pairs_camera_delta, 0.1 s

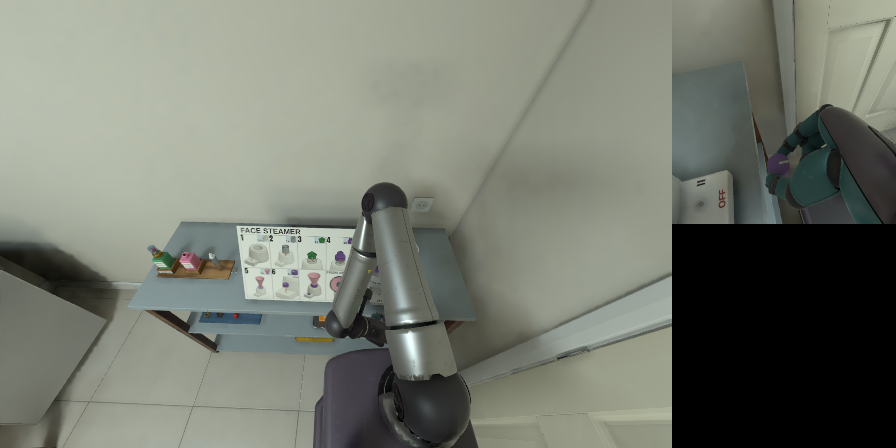R 171 328 796, 30 10 95, 84 45 -31, 11, tips 16 27 124, 16 62 125, 6 45 63, -10 43 56, -22 42 50. Base. Head 0 49. Camera 873, 0 -66 -75

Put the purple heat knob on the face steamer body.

position x=+0 y=-4 z=+2 grip=-11 thumb thumb_x=+1 thumb_y=+14 thumb_z=-4 index index_x=+2 index_y=-13 index_z=-4 middle middle_x=+0 middle_y=+0 middle_z=+0 ring ring_x=+0 ring_y=+0 ring_z=+0 little little_x=+0 little_y=+0 little_z=+0 | base forward=+0 left=+0 turn_left=+0.0 | head pan=-0.1 tilt=+0.0
